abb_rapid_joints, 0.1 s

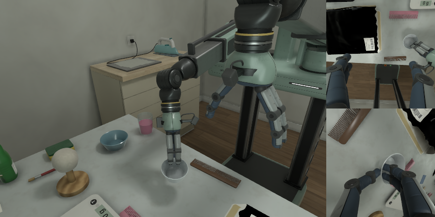R joints -7 82 163 16 -66 -47, 685 -31 93, 25 29 -93, 60 70 38, 0, tips 0 -8 145, 12 10 147, -12 9 146. L joints -1 103 223 0 -103 91, 678 160 293, 0 0 -100, 0 -100 0, 126, tips 0 75 145, 12 -74 147, -12 -74 147. Torso joints 639. Camera 1027 316 509, -60 -67 -44, -73 68 -5
T_ROB_R: MoveAbsJ [-6.9,82.3,163.4,16.1,-66.2,-47.1], vmax, fine, tool0;
T_ROB_R: g_MoveTo 0.2;
T_ROB_R: Set_thumb [0.0,-8.1,144.7];
T_ROB_R: Set_index [11.5,9.7,147.2];
T_ROB_R: Set_middle [-11.5,8.7,146.2];
T_ROB_L: MoveAbsJ [-0.9,102.5,222.7,0.0,-102.5,90.9], vmax, fine, tool0;
T_ROB_L: g_MoveTo 126.1;
T_ROB_L: Set_thumb [0.0,75.2,145.4];
T_ROB_L: Set_index [11.5,-74.1,146.5];
T_ROB_L: Set_middle [-11.5,-74.1,146.5];
Set_torso [638.7];

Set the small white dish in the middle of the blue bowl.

T_ROB_R: MoveAbsJ [0.1,82.4,160.6,17.9,-68.3,-54.2], vmax, fine, tool0;
T_ROB_R: g_MoveTo 0.0;
T_ROB_R: Set_thumb [0.0,3.8,138.8];
T_ROB_R: Set_index [11.5,-1.7,142.5];
T_ROB_R: Set_middle [-11.5,0.1,141.9];
